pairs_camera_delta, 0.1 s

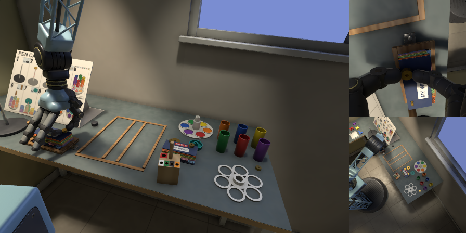R -425 58 686, -13 90 41, -44 32 -84, 17, tips 0 -22 158, 30 114 166, 0 18 160, -30 116 164. Camera 1268, 9 -87 -48

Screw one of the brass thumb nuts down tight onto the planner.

position x=-1 y=+0 z=+0 rotation rx=-2.3 ry=+22.7 rz=+12.5 grip=-15 thumb thumb_x=+0 thumb_y=+3 thumb_z=-1 index index_x=+0 index_y=-2 index_z=+1 middle middle_x=+0 middle_y=-3 middle_z=-1 ring ring_x=+0 ring_y=+1 ring_z=+0
